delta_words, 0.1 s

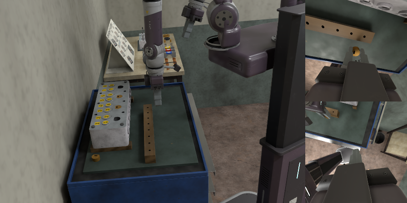R 112 463 1430, -36 92 -18, -45 0 90, 0. L -31 650 1184, -1 100 -1, -8 1 100, 22. Base. Camera 736, -4 48 87, 100 8 0

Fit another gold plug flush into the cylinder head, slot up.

R left 1 tipaway 0 L left 25 up 19 away 16 cw 17 tipright 1 close 22 B500500500
